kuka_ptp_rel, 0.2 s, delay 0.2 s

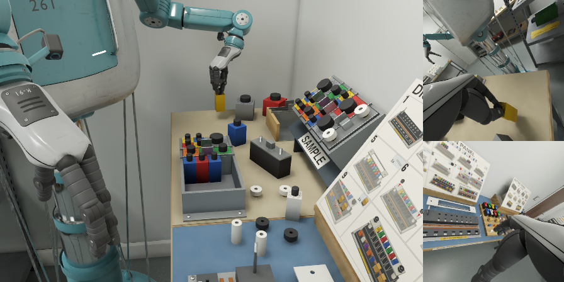R joints 31 26 -17 109 23 -93 23, 508 -253 273, 0 0 -100, 100 0 0, 96, tips 15 -12 123, 21 106 124, 4 106 125. L joints -38 35 47 91 82 -104 -120, 95 505 109, 0 0 -100, -8 100 0, 2, tips 15 -35 124, 16 -59 125, 6 -44 69. Torso joints 503. Base. Camera 814 -390 512, -57 68 -46, 77 64 -1

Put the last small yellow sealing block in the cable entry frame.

R: PTP_REL {A1 -0.11, A2 0.01, A3 -0.01, A4 0.06, A5 -0.04, A6 0.06, A7 0.03}
L: PTP_REL {A1 0.87, A2 1.68, A3 -2.05, A4 7.20, A5 1.32, A6 1.61, A7 8.46}
L: GRIP(0.0)
L: SET_middle({middle_x 0.1, middle_y -0.1, middle_z -1.6})
